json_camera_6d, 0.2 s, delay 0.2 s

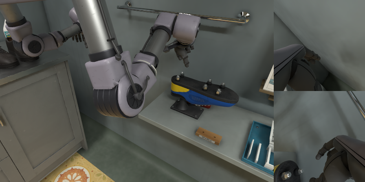R 198 -129 762, 38 66 66, -14 -66 74, 28, tips 15 17 124, 23 76 126, 5 43 74, -11 40 66, -27 38 59. L -335 -307 1152, 4 78 62, 45 54 -71, 96, tips 15 12 123, 26 -105 124, 5 -106 125, -16 -106 122, -40 -102 103. Base. Camera 1320, -1 -84 -54
{"right": {"position": [0.198, -0.129, 0.762], "rotation": [-0.916, 0.372, 0.153, -0.143, -0.657, 0.740], "gripper": 0.028, "thumb": [0.015, 0.017, 0.124], "index": [0.023, 0.076, 0.126], "middle": [0.005, 0.043, 0.074], "ring": [-0.011, 0.040, 0.066], "little": [-0.027, 0.038, 0.059]}, "left": {"position": [-0.335, -0.307, 1.152], "rotation": [0.890, -0.313, 0.331, 0.454, 0.542, -0.707], "gripper": 0.096, "thumb": [0.015, 0.012, 0.123], "index": [0.026, -0.105, 0.124], "middle": [0.005, -0.106, 0.125], "ring": [-0.016, -0.106, 0.122], "little": [-0.040, -0.102, 0.103]}, "base": [0.000, 0.000, 0.000]}

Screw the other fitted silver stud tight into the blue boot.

{"right": {"position": [0.185, -0.151, 0.730], "rotation": [-0.900, 0.322, 0.295, -0.059, -0.759, 0.648], "gripper": 0.028, "thumb": [0.015, 0.017, 0.124], "index": [0.023, 0.076, 0.126], "middle": [0.005, 0.043, 0.074], "ring": [-0.011, 0.040, 0.066], "little": [-0.027, 0.037, 0.059]}, "left": {"position": [-0.335, -0.307, 1.152], "rotation": [0.890, -0.313, 0.332, 0.454, 0.543, -0.706], "gripper": 0.096, "thumb": [0.015, 0.012, 0.123], "index": [0.026, -0.105, 0.124], "middle": [0.005, -0.106, 0.125], "ring": [-0.016, -0.106, 0.122], "little": [-0.040, -0.102, 0.103]}, "base": [0.000, 0.000, 0.000]}
